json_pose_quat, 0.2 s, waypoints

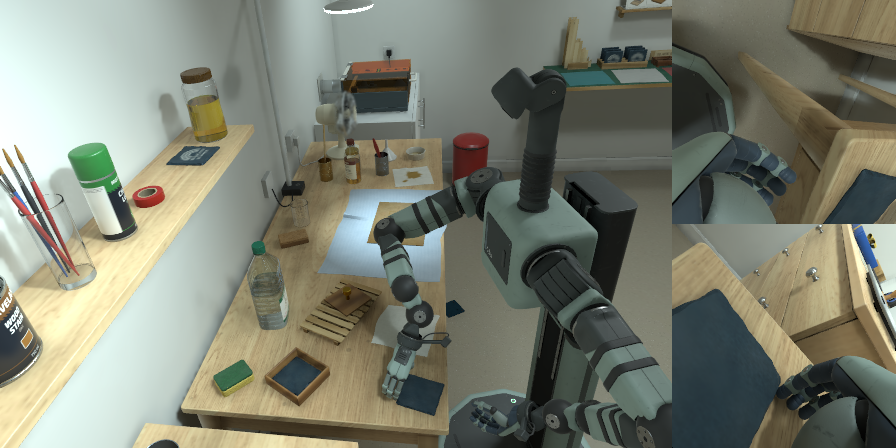R 398 85 793, 14 -10 -98, 60 80 0, 58, tips 12 4 105, 18 75 106, 3 75 105, -10 76 102. L 241 207 807, 74 -68 1, 0 1 100, 37, tips 12 -15 105, 18 -64 105, 3 -64 106, -11 -65 102. Base. Camera 557 914 1858, -5 -84 -54, -99 12 -10
{"right": {"position": [0.398, 0.085, 0.793], "rotation": [0.084, 0.313, 0.946, -0.027], "gripper": 0.058, "thumb": [0.012, 0.004, 0.105], "index": [0.018, 0.075, 0.106], "middle": [0.003, 0.075, 0.105], "ring": [-0.010, 0.076, 0.102]}, "left": {"position": [0.241, 0.207, 0.807], "rotation": [0.649, 0.645, 0.285, 0.285], "gripper": 0.037, "thumb": [0.012, -0.015, 0.105], "index": [0.018, -0.064, 0.105], "middle": [0.003, -0.064, 0.106], "ring": [-0.011, -0.065, 0.102]}, "base": [0.000, 0.000, 0.000]}

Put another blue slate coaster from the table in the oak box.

{"right": {"position": [0.390, 0.093, 0.793], "rotation": [0.084, 0.301, 0.950, -0.027], "gripper": 0.030, "thumb": [0.013, 0.025, 0.103], "index": [0.018, 0.063, 0.105], "middle": [0.003, 0.068, 0.104]}, "left": {"middle": [0.003, -0.065, 0.106]}}
